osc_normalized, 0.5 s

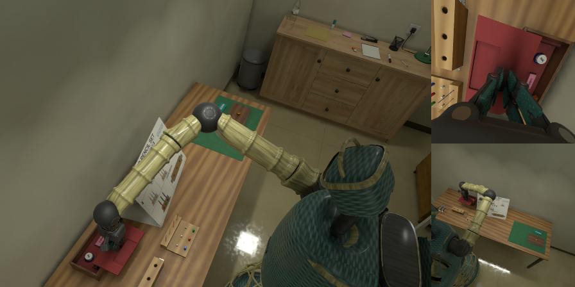R 741 166 134, -1 0 -100, 100 -5 -1, 11. Base. Camera 351 550 1315, 14 -65 -74, -93 -34 13

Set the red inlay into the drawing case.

[0.213, 0.087, -0.174, -0.013, 0.013, 0.028, 1.00, 0.000, 0.000, 0.000]
